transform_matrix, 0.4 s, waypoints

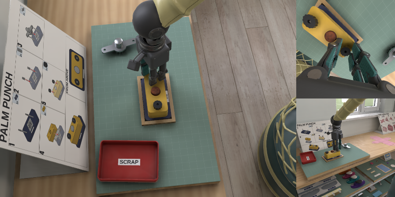R 794 -7 104, -1 0 -100, 52 -85 -1, 28. Camera 791 510 964, 2 -45 -89, -100 1 -3
matrix: 0.851 0.525 -0.005 0.794 0.525 -0.851 0.004 -0.007 -0.003 -0.006 -1.000 0.104; gripper: 0.028

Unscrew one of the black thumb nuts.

matrix: 0.852 0.524 -0.005 0.794 0.524 -0.852 0.000 -0.007 -0.004 -0.003 -1.000 0.104; gripper: 0.018
